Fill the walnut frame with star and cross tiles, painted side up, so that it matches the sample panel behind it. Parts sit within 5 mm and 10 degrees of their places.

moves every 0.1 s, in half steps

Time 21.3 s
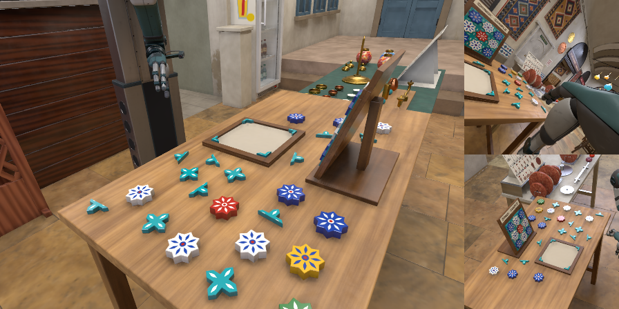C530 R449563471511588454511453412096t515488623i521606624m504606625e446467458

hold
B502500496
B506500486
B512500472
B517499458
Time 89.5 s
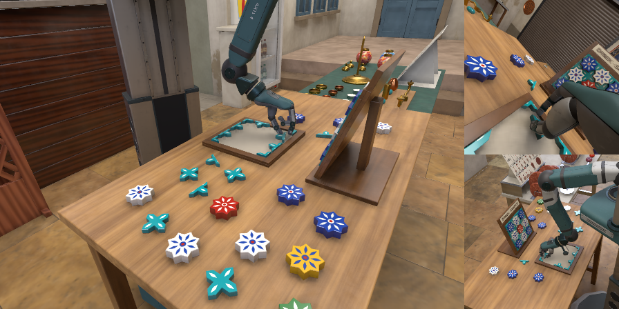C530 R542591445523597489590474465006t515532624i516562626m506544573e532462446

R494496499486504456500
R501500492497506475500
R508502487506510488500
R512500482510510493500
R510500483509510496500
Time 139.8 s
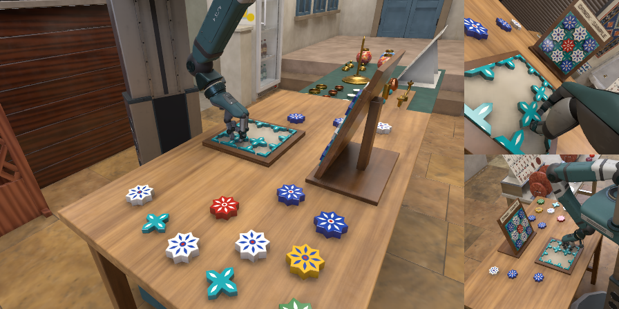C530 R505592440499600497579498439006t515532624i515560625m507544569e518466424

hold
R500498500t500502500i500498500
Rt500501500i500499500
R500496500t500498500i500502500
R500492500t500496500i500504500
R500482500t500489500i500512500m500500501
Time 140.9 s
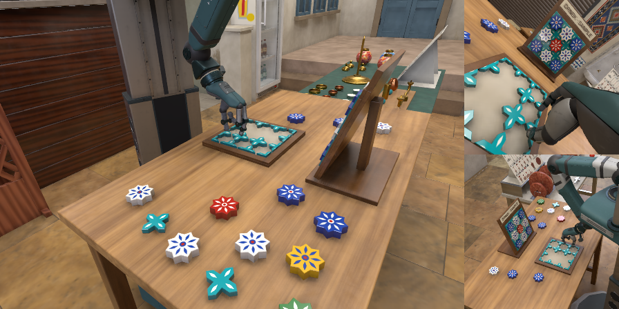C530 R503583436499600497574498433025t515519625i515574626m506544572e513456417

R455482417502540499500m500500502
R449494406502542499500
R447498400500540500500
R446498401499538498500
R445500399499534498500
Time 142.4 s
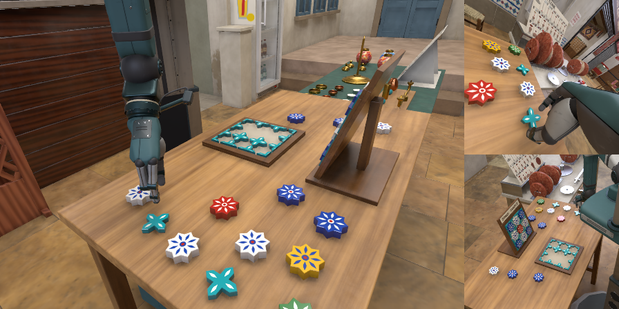C530 R464580360503600499501499400025t515519625i516575626m506544574e458440393

R478510462
R487508482500504500500
hold
hold
hold
R500500500
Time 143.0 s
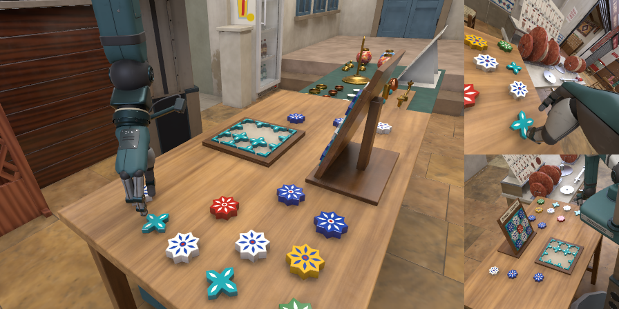C530 R461581355503600499498499400025t515519625i516575626m506544574e456441393

hold
hold
R504516499498498501500
R509532499
R507540500500498500500
R506540501
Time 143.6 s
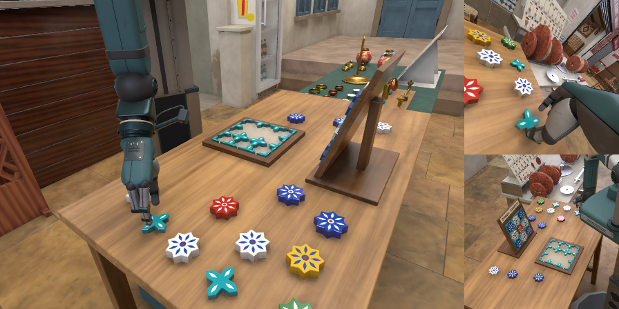C530 R462588355503600498499498400025t515519625i516575626m506544574e457447393

R503536500
R500530500
R500520500
R500510500
R500504500
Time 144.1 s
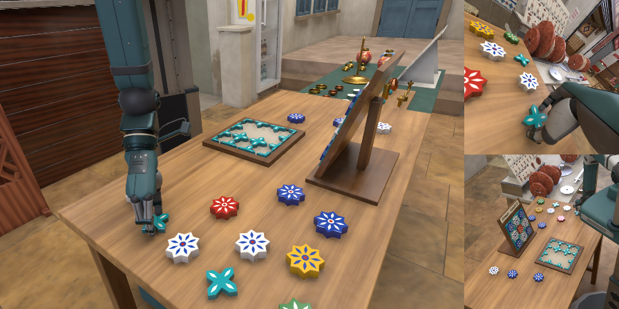C530 R463594355503600498499498400025t515519625i516575626m506544574e457454393

hold
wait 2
Rt500506500i500494500
hold
Ri500493500
Rt500505500i500493500
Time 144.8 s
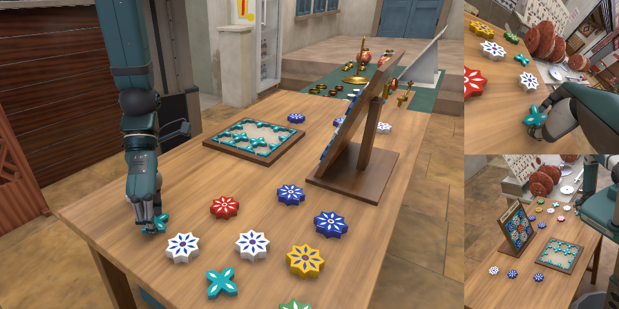C530 R463594355503600498499498400017t515524625i516569626m506544574e457454393

Rt500505500i500493500
Rt500502499i500496499
Rt500504499i500495498m500500498
Rm500500497
R500500500500496503500t500505499
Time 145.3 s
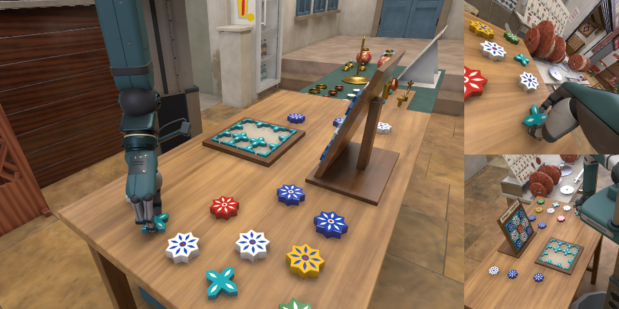C530 R463594355503600498499498400016t515524625i515566625m506544572e457454393

R503500500500490507500i500497499m500500497
R503500500499480516500
R504500499496468522500
R506500501494458529500
R508500504492454533500t500504499i501496499m500500498
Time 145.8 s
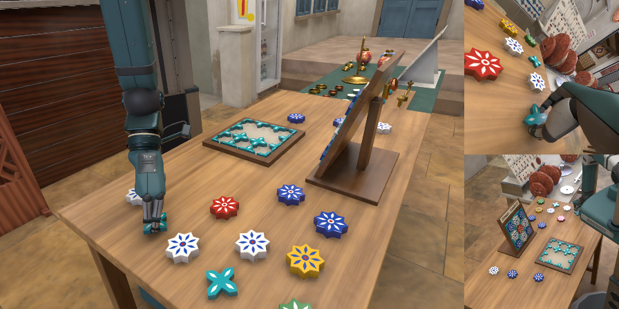C530 R463594355485599493527498404015t515525624i515567625m506544570e459454393

R506502505489452535500
R505504506484454536500
R505504506483460532500
R504502505483466527500
R504502505485474523500
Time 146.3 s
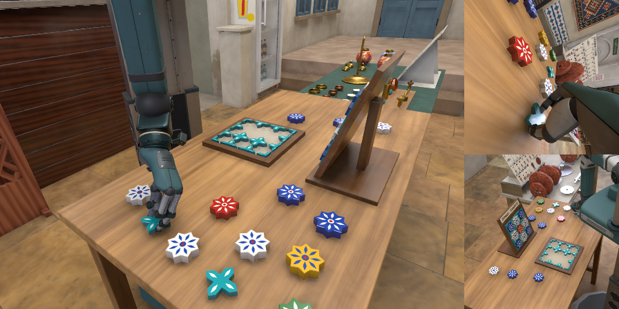C530 R463594355463588470561498420015t515525624i516567625m506544568e462457393

R502502503489482515500
R501494502493492507500
R498480501497496502500
R502468506
R508460519
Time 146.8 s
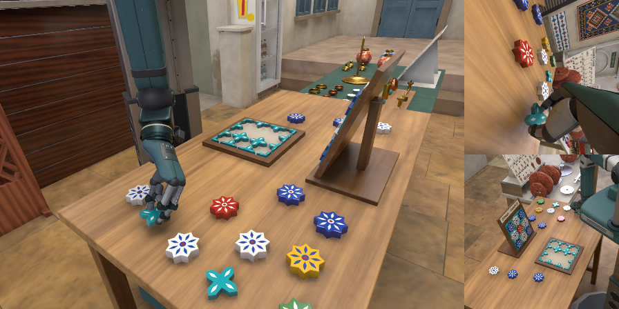C530 R464589356461585464566498425015t515525624i516567625m506544568e463456393

R520458538502496499500
R530458555503494498500
R539468571503492498500
R544484584503488498500
R547498592503486498500
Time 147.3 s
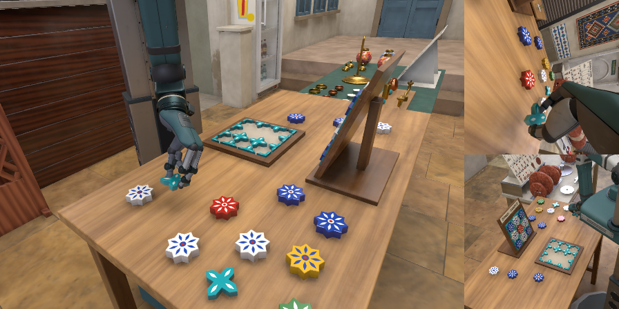C530 R473581374466586463572499430015t515525624i516567625m506544568e470447394

R549502593504486495500
R551502594504484495500
R551500594505480496500
R551500594503478498500
R551500594505478496500
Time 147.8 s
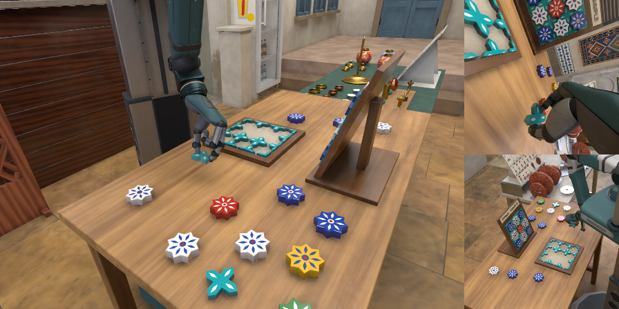C530 R486581399475588461582498443015t515525624i516567625m506544568e487452399

R551500594505476496500
R551500594505472496500
R549502595506470498500
R549500595506468498500
R549500595505466496500
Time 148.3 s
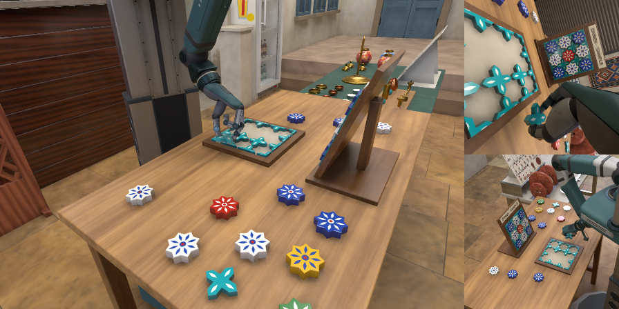C530 R499581424487591460594499467015t515525624i516567625m506544568e508458413

R552500596505464496500
R552502596506462498500
R549506595506460498500
R546512590504462499500
R544522582504464499500
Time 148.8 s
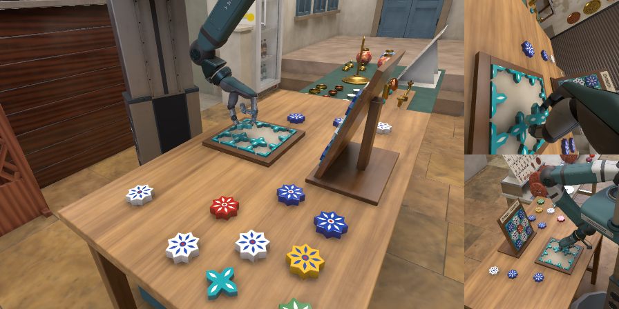C530 R512583448502592462600498501015t515525624i516567625m506544568e528461438

R536524567504472499500
R526520550504480499500
R517510530503488500500
R505504514
hold
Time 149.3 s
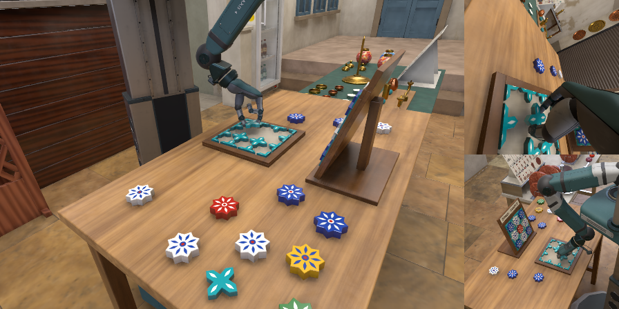C530 R517587457506593464599499514015t515525624i516567625m506544568e534464453

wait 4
R500500500
hold
hold
R500506500
R500512500
R500518500
